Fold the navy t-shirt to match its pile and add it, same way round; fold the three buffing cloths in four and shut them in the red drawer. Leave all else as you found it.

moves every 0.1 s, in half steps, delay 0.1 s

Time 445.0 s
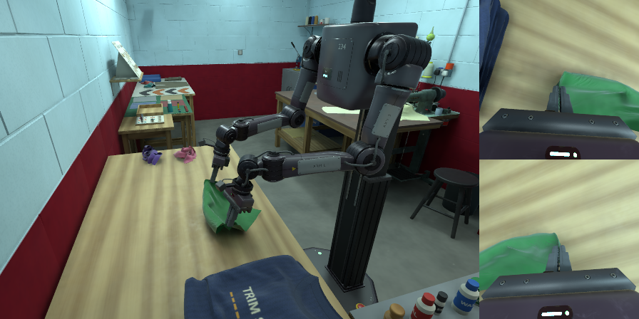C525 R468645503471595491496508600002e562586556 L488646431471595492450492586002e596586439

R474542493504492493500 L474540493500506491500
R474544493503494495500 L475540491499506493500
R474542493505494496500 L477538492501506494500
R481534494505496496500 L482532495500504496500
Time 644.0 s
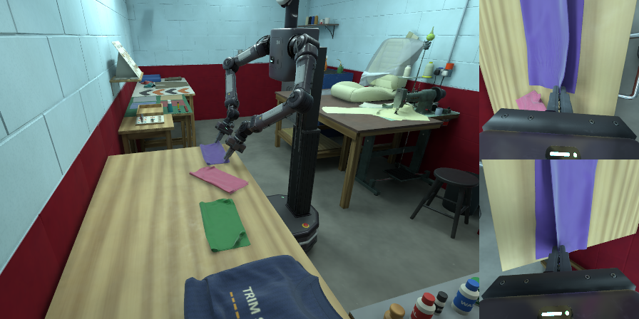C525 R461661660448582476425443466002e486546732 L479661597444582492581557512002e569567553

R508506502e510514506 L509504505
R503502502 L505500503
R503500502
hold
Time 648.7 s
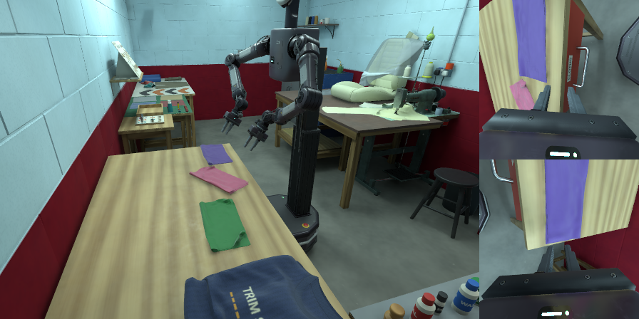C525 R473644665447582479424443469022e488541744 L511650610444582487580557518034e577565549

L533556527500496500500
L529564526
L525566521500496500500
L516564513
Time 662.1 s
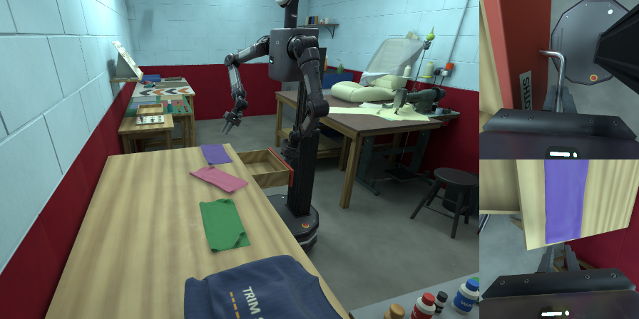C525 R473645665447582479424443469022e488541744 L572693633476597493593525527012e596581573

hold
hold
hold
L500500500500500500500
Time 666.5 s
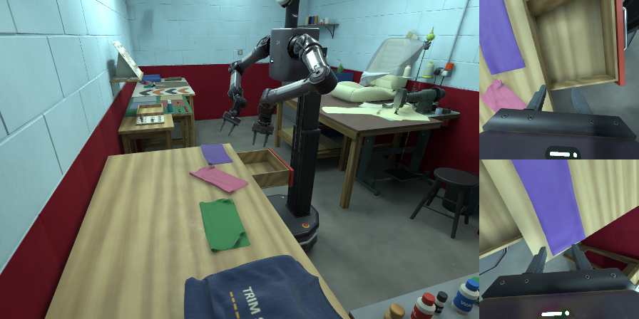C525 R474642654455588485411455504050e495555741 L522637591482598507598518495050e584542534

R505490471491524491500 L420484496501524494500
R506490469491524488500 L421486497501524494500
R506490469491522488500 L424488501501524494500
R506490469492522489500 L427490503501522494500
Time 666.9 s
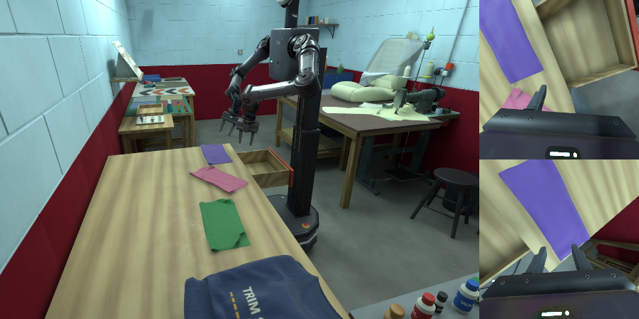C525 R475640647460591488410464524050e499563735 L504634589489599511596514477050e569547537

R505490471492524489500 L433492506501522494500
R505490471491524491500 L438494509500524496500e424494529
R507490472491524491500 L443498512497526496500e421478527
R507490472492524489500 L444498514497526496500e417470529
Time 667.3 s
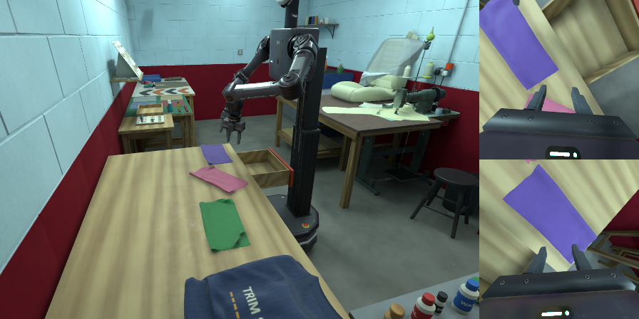C525 R476638640466593488413473541050e503569728 L489632590496599514591509460050e553549543

R507490472491524488500e512518458 L445498520497526496500e419470537
R507490472491524488500 L445498524497526496500e423478548
R505490471492524489500 L446500532497526496500
R505492471492524489500 L447500537497526496500
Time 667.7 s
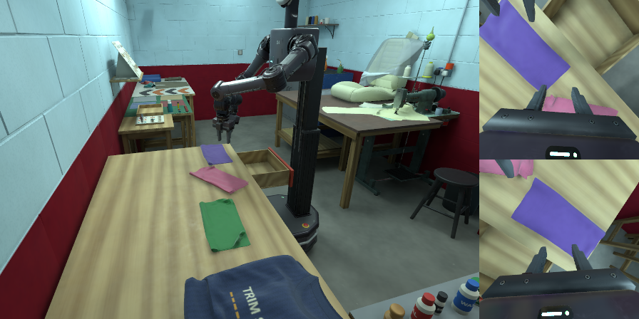C525 R477636634472595488420484558050e506574719 L476632594502599512582506442050e536543551

R507490472490524490500 L450500541497526496500
R507488472490526490500 L453500543497526498500
R506490469491524488500 L455502548497526498500
R507490472492520489500 L464502544497524496500
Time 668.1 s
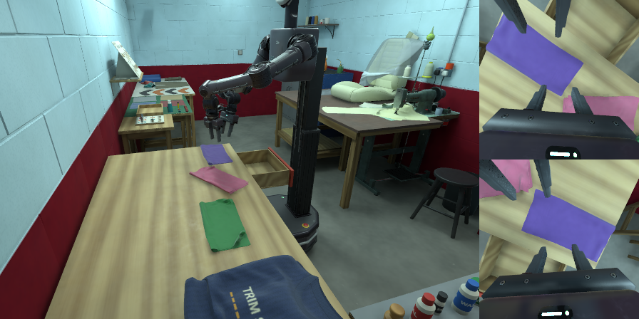C525 R478634627478597486432495573050e510577711 L464633603507599510568502427050e522541566

R503494486496512495500 L481500526
hold
L504498497
hold
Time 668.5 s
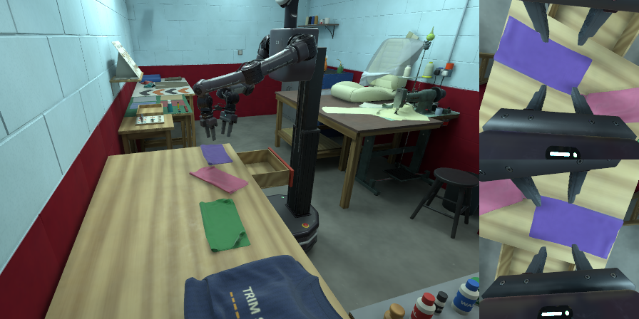C525 R478634623481597485440501580050e511578707 L459633609510599508560500420050e516539577

hold
R502498501
R501496503 L503498502
L505498503
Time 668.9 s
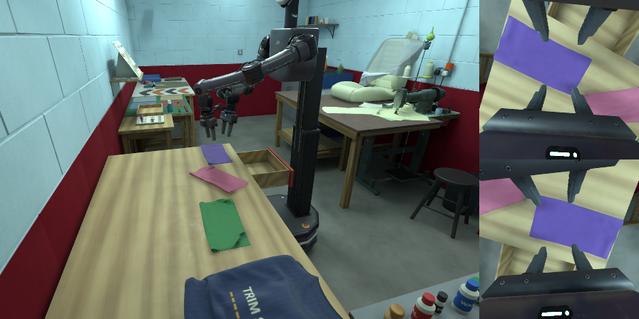C525 R478634623481597485440501580050e511578707 L459633608510599508560500420050e516539577

R502498501
hold
hold
hold
B500504494
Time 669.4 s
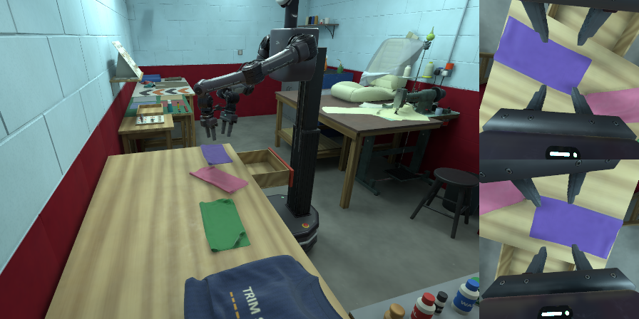C525 R478633623481597485440501580050e511578707 L459633608510599508560500420050e516540577

B501512481
B502523464
B504532449
B505539439
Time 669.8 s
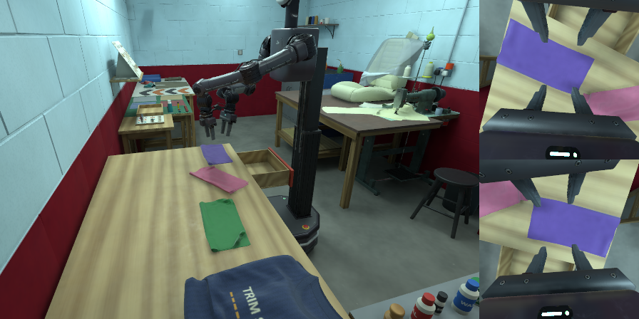C525 R477633625480597486444501583050e515578706 L457633612510599507556500417050e513540576

B506542434
B506541435
B506537441
R501498504 B504530451
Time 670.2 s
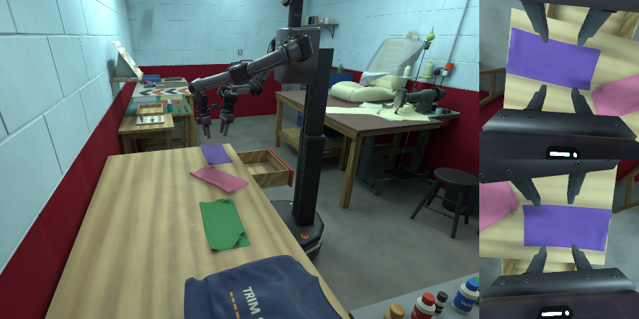C525 R474633627478597490461500592050e527578701 L452633618511599505539501408050e499540574

B503521465
B501510482
hold
hold
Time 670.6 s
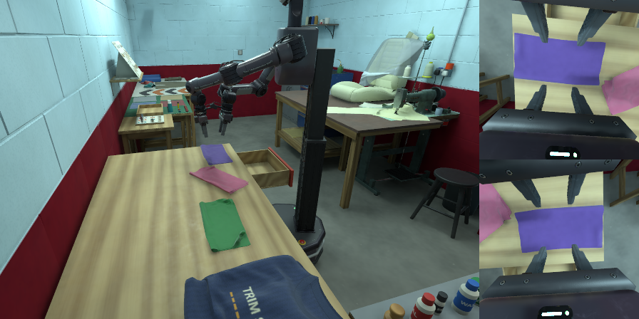C525 R472633630477597493472500596050e533578697 L448633623512599504528500404050e491540574

hold
hold
hold
R502500498
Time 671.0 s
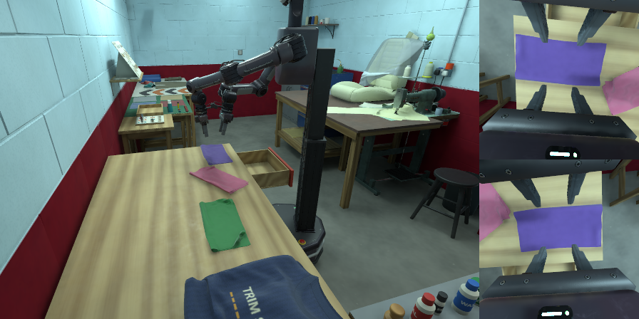C525 R472633631477597493472501596050e533578697 L449633624512599504528500404050e491540574

R502508500e496508499 L504508501e499510508
R504524503e496524499 L504524501e499526508
R502540502e496536501 L504538501e501540510
R502550500e497538504 L502548500e502546512
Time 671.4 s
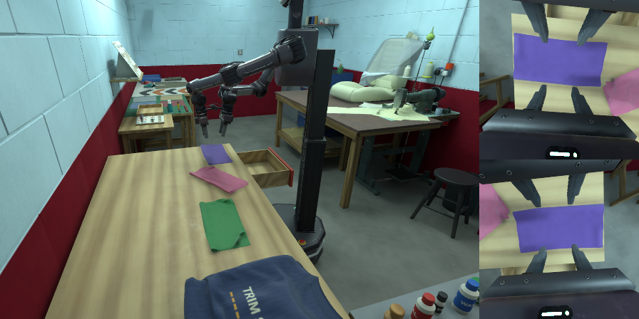C525 R472636630477597493472500596050e533580697 L449636623512599504528500404050e491542574

R502546500e497538504 L502546500e500544512
R502542500e496538501 L504542499e501540510
R502536498e496538499 L504536499e499538506
R502536498e496538497 L504536499e499540506
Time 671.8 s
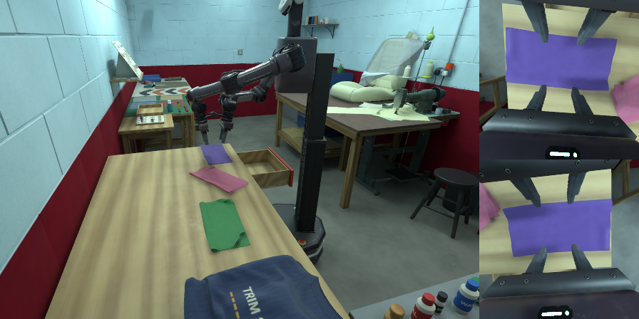C525 R472647630477597493472501596050e533589698 L449647623512599504528500404050e492552574

R502530500e497538495 L502530500e499538506
R502518500e497532492 L504518501e497526504
Re497514493
hold
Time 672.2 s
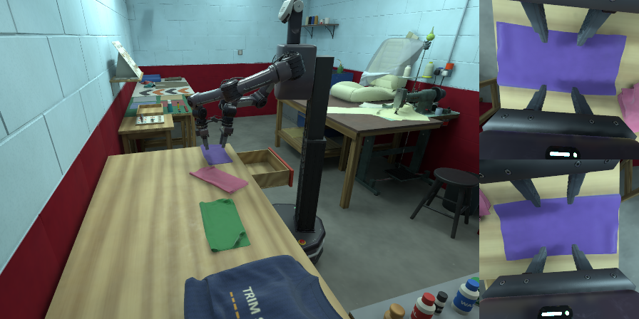C525 R472654630477597493472501596050e533598697 L449653623512599504528500404050e491560574

hold
hold
hold
R502502502500500498500 L502504498
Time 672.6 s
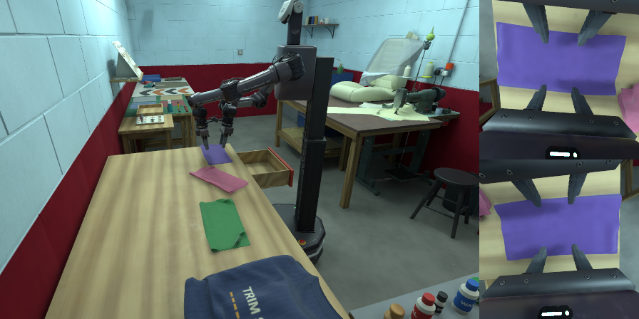C525 R472653630477597493472501596050e533598697 L449653623512599504528500404050e491559573

R502508502 L502508498
R502516500503500496500 L504516501500500502500
R504522501503500492500 L506522501499500504500
R502522498501500492500 L506524499
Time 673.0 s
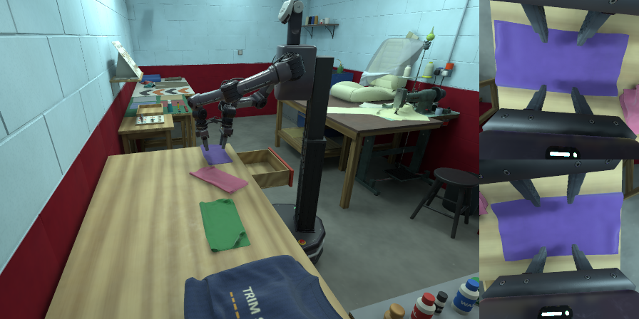C525 R472656631479598494472500596050e532598696 L449655623511599504528500404050e492560574

R502524498501500492500 L504524501500500502500
R502524500503500492500 L504524501
R502522502503500492500 L504522501499500504500
R502516500503500494500 L504516501
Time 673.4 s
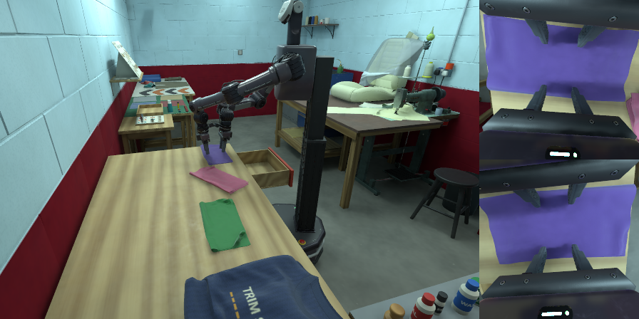C525 R472661630485599495472500596050e531597694 L449661623510599503528500404050e493563576

R504510499501500496500 L504510499
R504504501 L504504501
hold
R502500502
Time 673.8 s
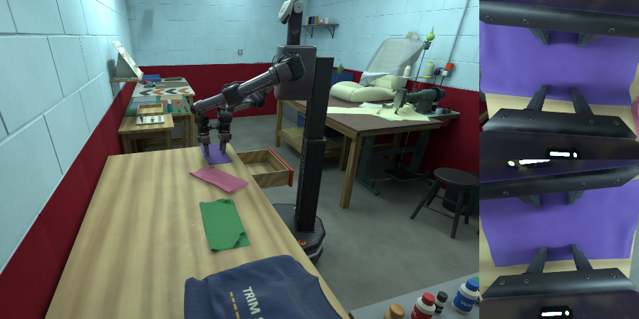C525 R472664630488599496472500596050e530596692 L449664624509600503528501404050e493564576

hold
hold
R502500500 L502500498
R502502500 L502504500
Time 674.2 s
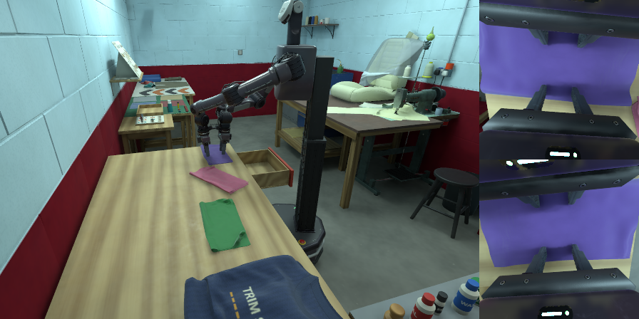C525 R472664630488599496472500596050e530596692 L449664624508600503528501404050e493564576

R502502500 L504504501
R500502500 L506504501
L504504499
R502502500
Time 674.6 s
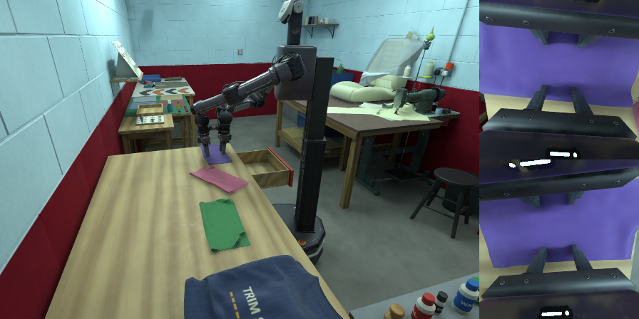C525 R472665630488599496472500596050e530596692 L449665624508600503528501404050e493565577

hold
R502504500
hold
R502504500500500500490 L504504499500500500490
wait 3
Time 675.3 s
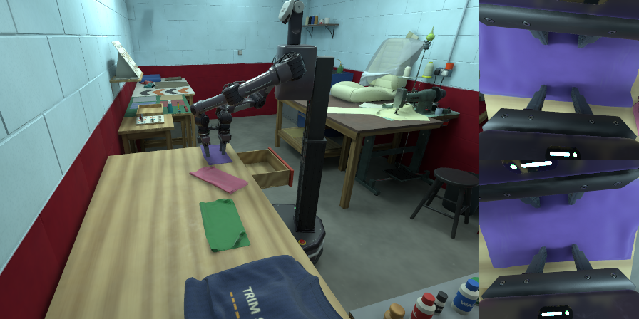C525 R472665630488599496472500596050e529596692 L449665624508600503528500404049e493565577

hold
R502504500500500500497 L504504499500500500497
hold
R504502503
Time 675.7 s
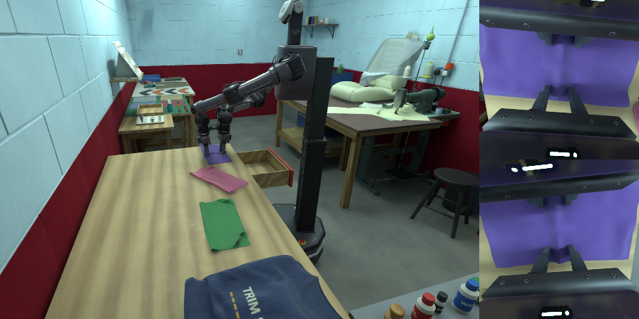C525 R472665630488599496472500596037e529596692 L449665624508600503528500404037e493565577

R504502503500500500490 L504504499500500498490
R502504500
L504504501500500500500
hold
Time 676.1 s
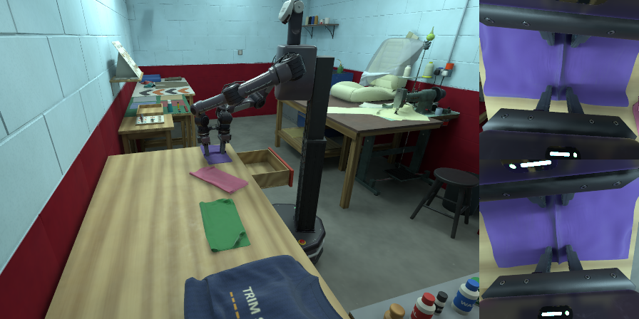C525 R472665630488599496472500596028e529596692 L449665624508600503528500404028e493565577

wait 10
R502506500
R502504500
hold
hold
hold
hold
hold
hold
R504502501
hold
R502504500
hold
hold
hold
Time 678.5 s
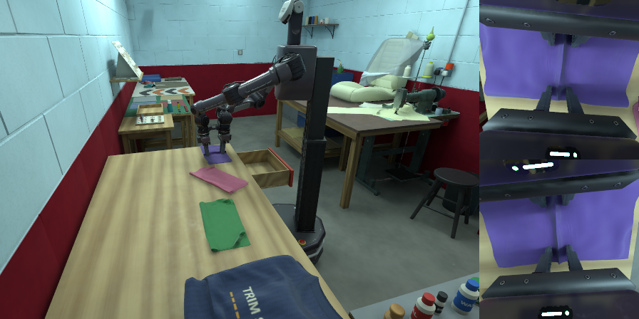C525 R472665630488599496472500596028e529596692 L449665624508600503528500404028e493565577

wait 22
R502504500500500500490 L504504499500500500490
R502504500500500500490 L504504499500500500490
R504504501500500500490 L504504499500500500490
hold
L504504499500500498497
R502504502500500500497
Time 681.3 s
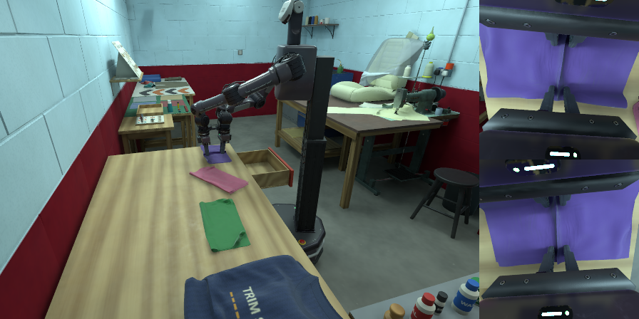C525 R472665630488599496472500596018e529596692 L449665624508600503528500404015e493565577

L504504499500500500500
hold
hold
hold
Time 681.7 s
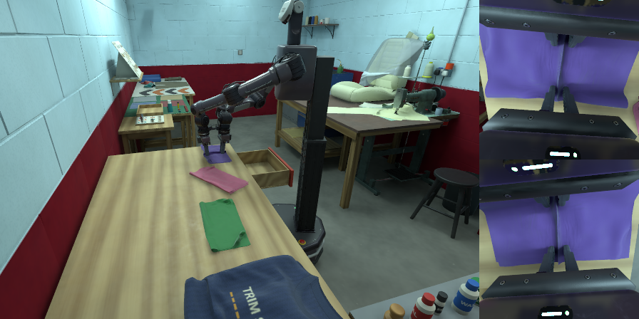C525 R472665630488599496472500596017e529596692 L449665624508600503528500404015e493565577

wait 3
R504506501
hold
hold
R502504502
R502504502500500500492 L504502499500500500492
R504504501500500500492 L504502499500500500492
R504504501500500500492 L504502501500500500492
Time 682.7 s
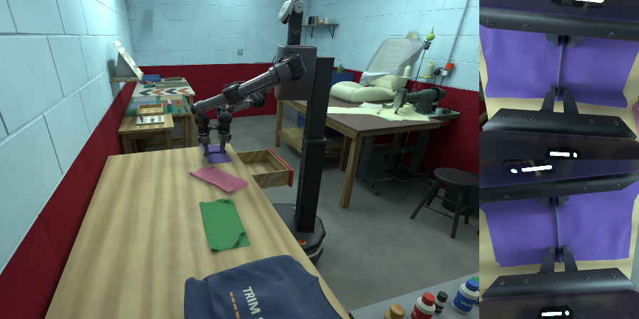C525 R472665630488599496472500596016e529596692 L449665624508600503528500404015e493565577

hold
R504504503500500500495
hold
L504502499500500498495
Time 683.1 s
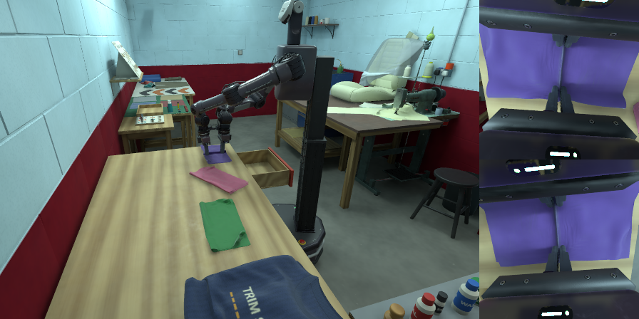C525 R472665630488599496472501596002e530596692 L449665624508600503528500404005e493565577

hold
hold
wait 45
Re507506491
R502502500e525518481
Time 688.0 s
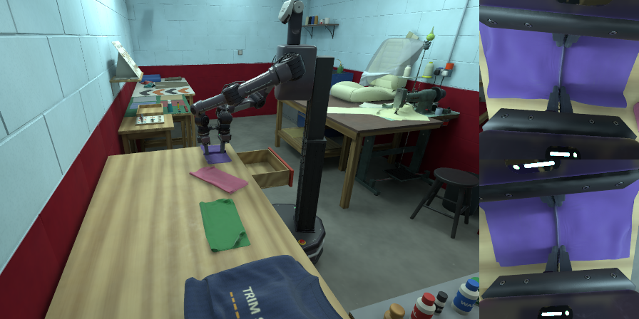C525 R472665630488599496472501596002e530596693 L449665624508600503528501404002e493565577

Re542526474
Re544524476
Re541520482
Re539516483
